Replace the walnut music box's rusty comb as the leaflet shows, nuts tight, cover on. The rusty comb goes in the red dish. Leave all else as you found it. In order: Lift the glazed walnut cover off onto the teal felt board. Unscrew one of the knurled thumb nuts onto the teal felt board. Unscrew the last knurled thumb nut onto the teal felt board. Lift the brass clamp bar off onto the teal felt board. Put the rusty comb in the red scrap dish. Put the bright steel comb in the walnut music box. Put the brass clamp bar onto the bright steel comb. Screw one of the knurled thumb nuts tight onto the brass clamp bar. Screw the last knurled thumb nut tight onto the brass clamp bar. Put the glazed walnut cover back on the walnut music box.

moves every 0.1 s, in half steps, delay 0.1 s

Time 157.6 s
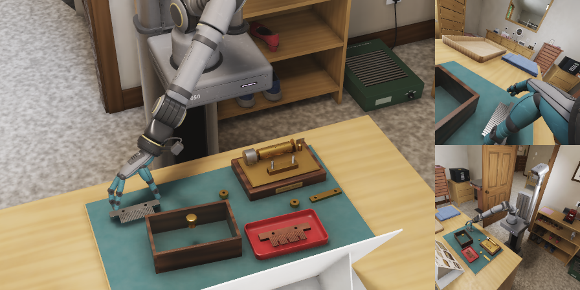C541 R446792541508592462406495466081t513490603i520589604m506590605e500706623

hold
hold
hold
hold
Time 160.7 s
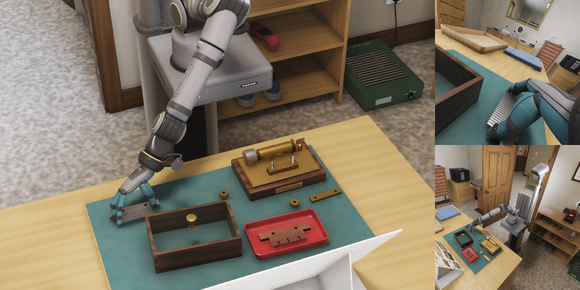C541 R446801540508592463406495466072t513499605i520585605m505582605e500711619

hold
hold
R500488500
R500472500500498502500
R502442500500492502500
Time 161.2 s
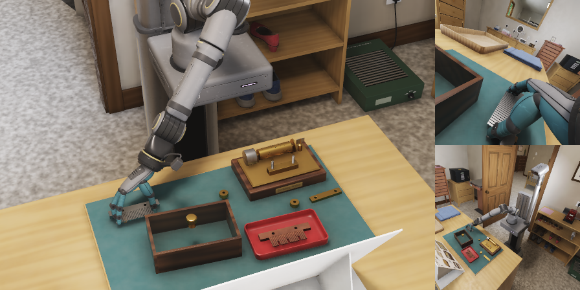C541 R446800540508592463406495466072t513499605i520585605m505582605e500711619

R506418501500482500500
R511402507500462500500
R517398510502442500500
R524408511500434500500
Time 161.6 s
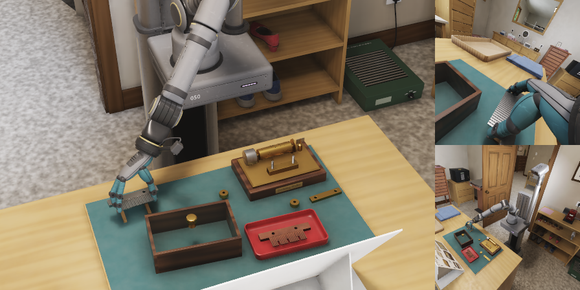C541 R447789541512593464411495456072t512499605i520585605m505582605e497702624

R528418511500432500500
R532428510498436500500
R534436510498438500500
R536440512498440500500
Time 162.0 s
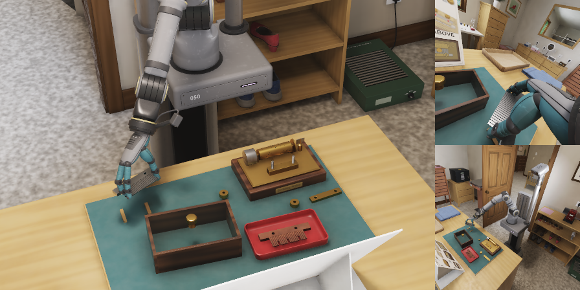C541 R452778543524593472431496428072t512499605i520585605m505582605e477688634

R540444513498440500500
R550446516498432500500
R561448518498424500500
R567448522498418498500e369544547
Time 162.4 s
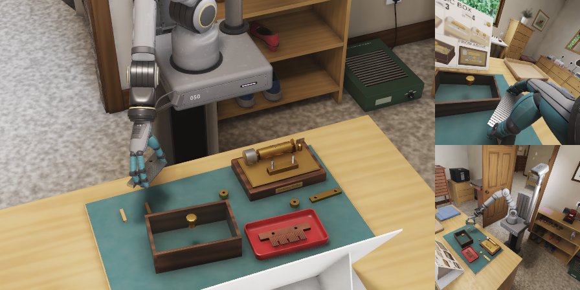C541 R459771546532593482459497409072t512499605i520585605m505582605e457686644

R572450523498416496500e381558533
R574458527498416496500e395568517
R578468528498416496500
R580476528498416496500
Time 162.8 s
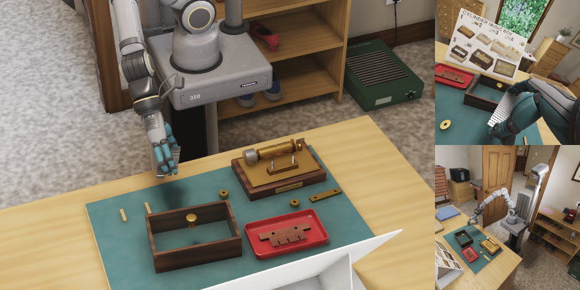C541 R470765551536593497501497400072t512499605i520585605m505582605e439693649

R582484530499414496500
R582492530500414498500
R584498530502416498500
R587504531502416498500
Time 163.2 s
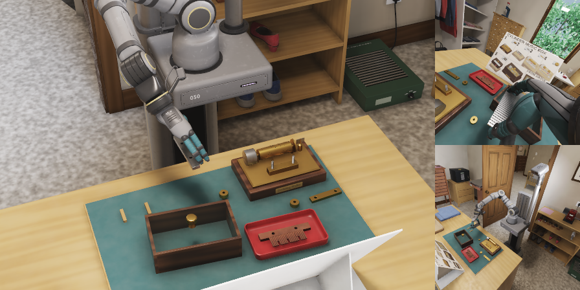C541 R484763556534593515550496413072t512499605i520585605m505582605e429707644

R587508531502416498500
R585512531502416498500t503533497i498479502m500484499
R585514531500416500500
R585518531500416500500
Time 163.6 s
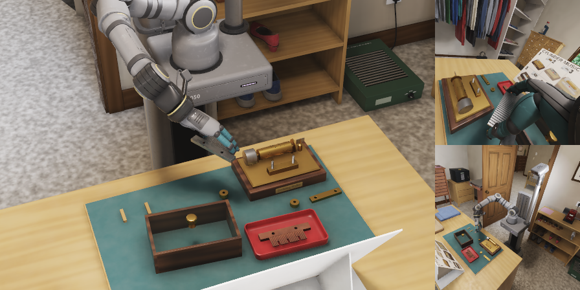C541 R496764561526593528579496439072t512499605i520585605m505582605e431714635

R585520531500416500500e562552417
R585524531502416500500
R585526531502418500500
R585530533502418500500
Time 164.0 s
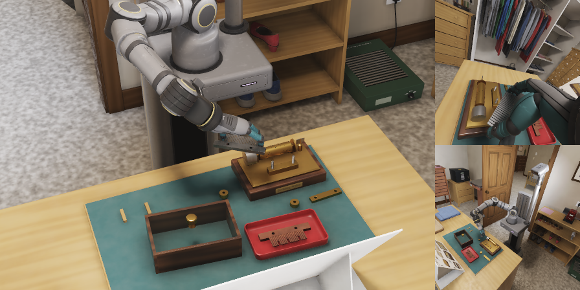C541 R510768567509592537599496486072t513499604i519585605m505581605e443723619

R589536537500420500500
R596546540500426500500
R594558538500440500500
R571564531500460500500
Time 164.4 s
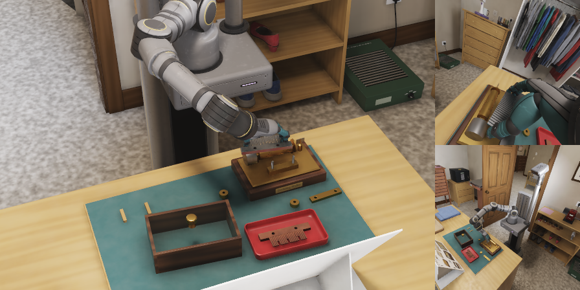C541 R522774572495592538597496522072t513499604i519585605m505581605e455728612

R543560521t500533498
R519540510
hold
hold
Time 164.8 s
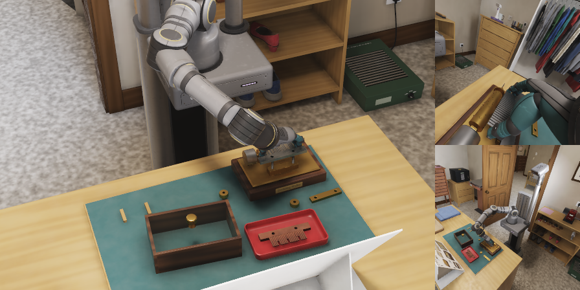C541 R529783575490592537594496535072t512499604i519585605m505581605e464733609

hold
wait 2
R500498502498502500500
R500500502
R498504502
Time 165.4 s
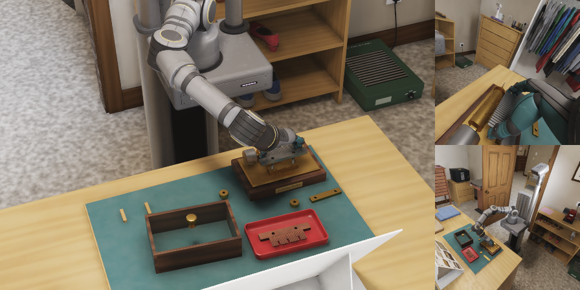C541 R529783575490592537594496535072t512498604i519585605m505581605e464733608

R498508500
R498510500
hold
hold
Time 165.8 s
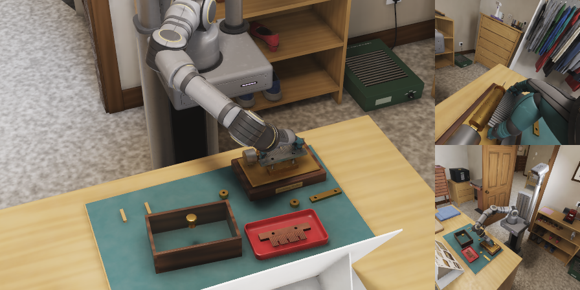C541 R529784575490593537594497534072t512498604i519585605m505581605e464733609

hold
hold
R500510498502502498500t503534498i499480502
R500520498
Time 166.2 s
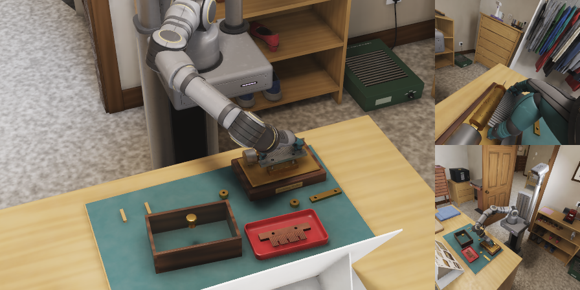C541 R529785575490592537594496534072t512498604i519585605m505581605e464734609

R500526498e501524496
R498526500502500500500t502526500i499485502m500488500
R498518500t500509501i500495501m500496500
Rt499500500i500501500m500501500
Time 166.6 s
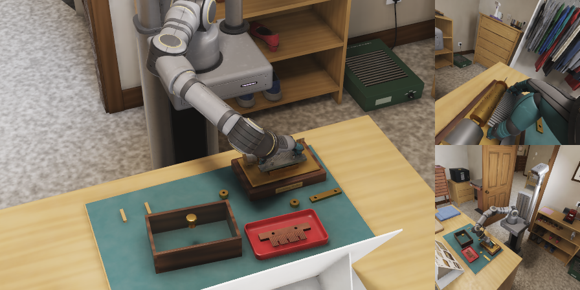C541 R529789575491592538594496534072t512498604i520585605m505581605e464736608

Rt500499500i500501500m500501500
Rt500499500i500502500m500502500
Rt500498500i500502500m500502500
Rt500494499i500504499m500505500
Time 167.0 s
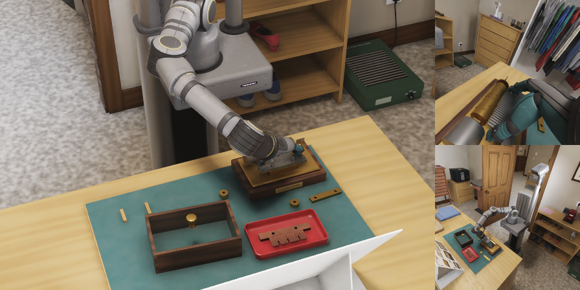C541 R529790575491592538594496534077t512496604i520587605m506584605e464737608

Rt501494499m500507500
hold
Rm499505500
Ri500505498
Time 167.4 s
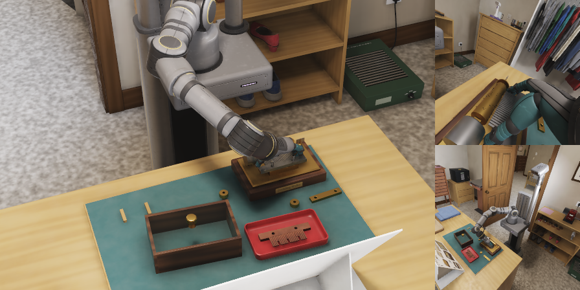C541 R529790575491592538594496534081t513490603i520587605m506591605e464737608

Rm499501499
Ri501505498
hold
Ri501506497m499500500
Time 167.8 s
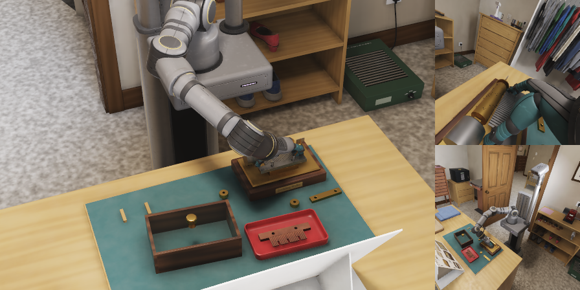C541 R529790575491592538594496534081t513489603i520587605m505591605e464737608

Rm499499500
Ri501507497
Ri501508497m499499500
hold
Rm499499500
Ri501508497m499498501
Ri501508497
